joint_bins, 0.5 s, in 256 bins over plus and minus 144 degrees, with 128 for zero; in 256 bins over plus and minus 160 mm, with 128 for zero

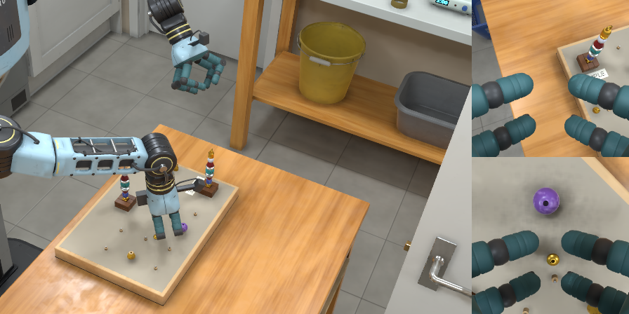R joints 76 10 -93 55 81 -72 96, 581 -46 939, 8 7 -99, 64 -77 0, 14, tips 19 -15 109, 19 15 109, -19 16 109, -19 -16 109. L joints 102 78 -109 126 -120 44 -49, 527 243 1103, 66 -25 -70, -35 -94 1, 22, tips 19 19 109, 19 -19 109, -19 -19 109, -19 19 109. Torso joints 805. Base. Camera 1072 -954 2086, -27 70 -67, 90 42 8

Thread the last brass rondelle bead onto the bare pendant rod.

128 128 128 128 128 128 128 33 128 128 128 128 128 128 128 128 128 128 128 128 128 128 128 128 128 128 128 51 128 128 128 128 128 128 128 128 128 128 128 128 128 128 128 128
